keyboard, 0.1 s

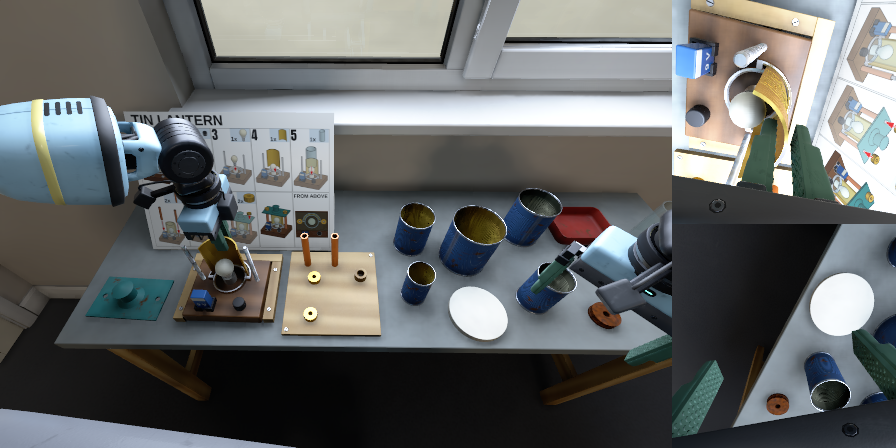R 323 377 160, 0 100 1, -63 -1 78, 110. L -217 467 352, -1 100 0, 3 0 100, 14. Base. Head 6 50. Camera 583, 0 77 64, 100 0 0

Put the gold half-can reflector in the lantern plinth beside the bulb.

L> z5
